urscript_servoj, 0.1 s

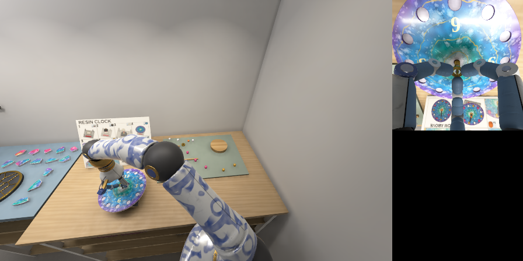R joints -47 45 15 69 -12 67 2, 382 474 98, 0 0 -100, 50 87 0, 14, tips 0 -16 133, 12 7 133, -13 7 133. Torso joints 530. Base. Camera 25 143 705, 77 -8 -64, -10 -99 0
servoj([-0.8235, 0.7854, 0.2658, 1.2127, -0.2044, 1.1658, 0.0429])
rq_move(231)
set_thumb([0.000, -0.016, 0.133])
set_index([0.012, 0.007, 0.133])
set_middle([-0.013, 0.007, 0.133])
set_torso([0.530])
set_base([0.000, 0.000, 0.0000])

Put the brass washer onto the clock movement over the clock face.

servoj([-0.8240, 0.7970, 0.2630, 1.2304, -0.2077, 1.1349, 0.0463])
rq_move(255)
set_thumb([0.000, -0.013, 0.131])
set_index([0.007, 0.004, 0.129])
set_middle([-0.008, 0.004, 0.129])
set_base([0.000, 0.000, -0.0001])
